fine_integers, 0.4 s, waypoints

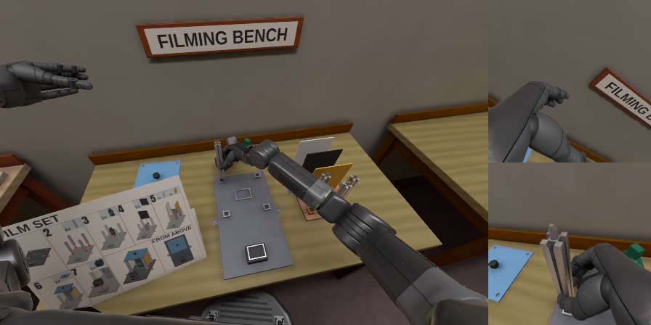R 541 128 136, -12 63 -77, 98 18 -1, 16, tips 15 28 124, 24 59 126, 6 59 126, -10 43 56, -22 42 51. L 456 388 494, 59 -73 -34, -74 -66 12, 96, tips 15 12 123, 21 -106 124, 4 -106 125, -13 -107 122, -28 -104 102. Base. Head 4 49. Camera 71 9 690, 65 4 -76, 7 -100 0
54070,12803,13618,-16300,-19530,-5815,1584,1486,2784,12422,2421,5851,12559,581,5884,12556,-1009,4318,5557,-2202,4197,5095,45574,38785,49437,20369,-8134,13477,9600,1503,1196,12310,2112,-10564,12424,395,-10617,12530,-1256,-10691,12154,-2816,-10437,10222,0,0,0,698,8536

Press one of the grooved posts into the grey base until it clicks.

54195,13205,12388,-15567,-19952,-5625,123,1592,4060,12069,2290,5237,12345,551,5213,12259,-1021,4346,5531,-2163,4200,5109,45529,38691,49488,20367,-8158,13495,9600,1501,1195,12310,2112,-10563,12425,394,-10616,12531,-1257,-10692,12153,-2816,-10437,10222,-6,-12,-1,698,8536
